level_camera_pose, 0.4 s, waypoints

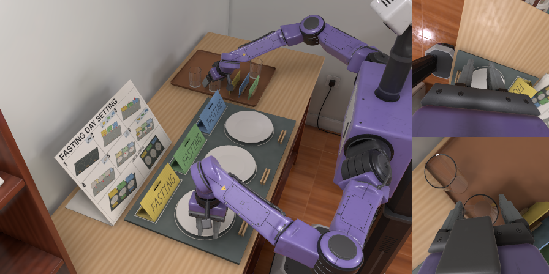R 35 1048 1462, -32 82 48, 83 0 56, 82. L 8 931 600, 1 99 -11, -97 3 24, 32. Base. Camera 1094, 0 69 72, 100 0 0
R509762615468582548583500556082 L502733400501599489403503524032 B500500500

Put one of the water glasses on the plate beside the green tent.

R509762615468582547583500556051
